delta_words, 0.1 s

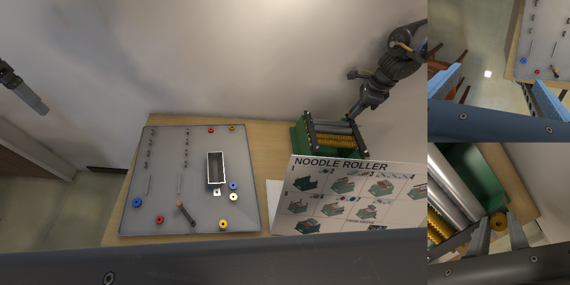R 542 518 488, 0 100 0, 43 0 90, 26. L -420 274 276, 0 100 0, 99 0 -12, 110. Base. Head -3 56. Camera 669, 0 83 56, 100 0 0

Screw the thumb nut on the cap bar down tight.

R near 1 cw 29 close 14 L right 0 B500500500
